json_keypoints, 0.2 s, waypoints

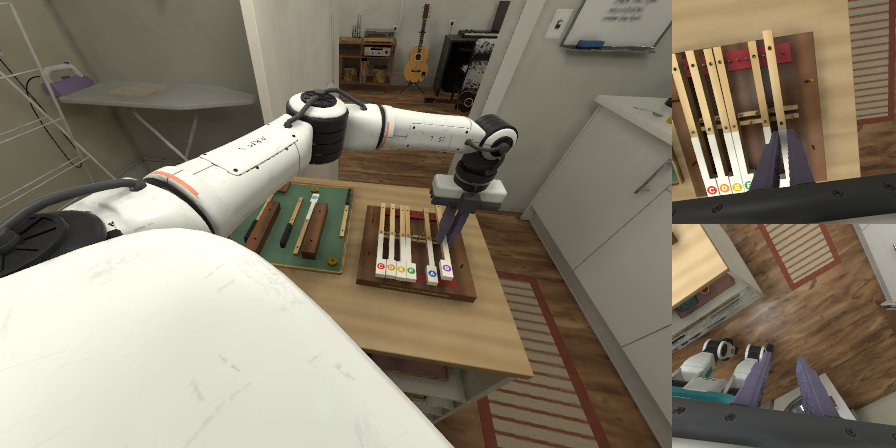R 310 -290 1075, 0 0 -100, -1 -100 0, 40. L 595 189 899, 0 0 -100, 61 -79 0, 11. Base. Head 48 44. Camera 124 62 1348, 48 53 -70, 75 -67 0
{"right": {"points": [309.8, -290.3, 1195.4, 310.3, -259.9, 1075.5, 310.0, -319.6, 1075.2]}, "left": {"points": [594.9, 189.5, 1019.1, 604.6, 177.3, 899.1, 585.8, 201.6, 899.1]}, "base": [0.0, 0.0, 0.000], "head": [0.842, 0.771]}

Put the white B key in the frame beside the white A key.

{"right": {"points": [310.1, -290.7, 1194.9, 310.6, -260.2, 1075.1, 310.2, -320.0, 1074.8]}, "left": {"points": [595.4, 189.0, 1017.5, 601.4, 181.2, 897.5, 589.2, 197.1, 897.5]}, "base": [-0.1, -0.1, 0.000]}
